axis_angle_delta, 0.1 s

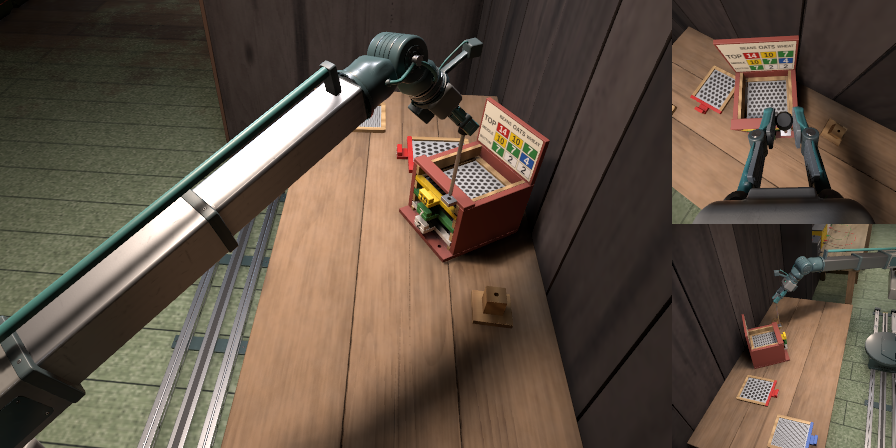R 769 779 355, 60 37 -71, 53 -85 0, 21. Base. Camera 618 -25 868, -8 71 -70, 99 11 -1

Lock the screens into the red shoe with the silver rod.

position: -0.1 0.0 -0.8; rotation: 0.00 0.00 1.00 0.5; gripper: 0.0
base: 0.0 0.0 0.0
